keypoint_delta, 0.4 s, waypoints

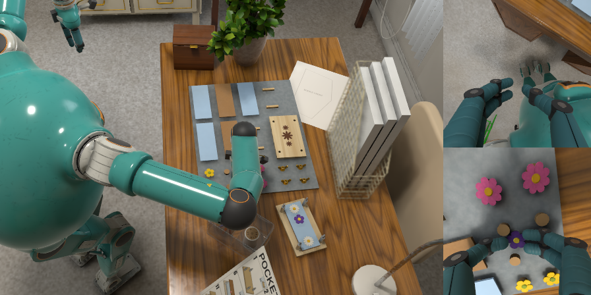R 113 1264 714, 0 100 0, -10 0 -99, 20, tips 0 -21 129, 12 16 130, -12 17 130. L -372 951 960, -1 100 0, 51 0 -86, 14, tips 0 16 146, 12 -14 147, -12 -14 147. Base. Camera 1271, 4 84 54, 100 -5 0

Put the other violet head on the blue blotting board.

R506453495499501486499501516t500504499i500497499m500498500 L500500500503500496499500504t500501500i500499500m500499500 B500500500
